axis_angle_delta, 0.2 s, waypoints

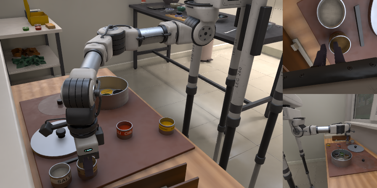R 781 312 52, 0 0 -100, -7 -100 0, 20. Base. Camera 857 804 534, -37 -80 -48, -91 41 1

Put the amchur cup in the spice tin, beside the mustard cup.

position: 0.0 0.0 -0.1; rotation: 0.44 0.89 -0.07 0.1; gripper: 0.0
base: 0.0 0.0 0.0
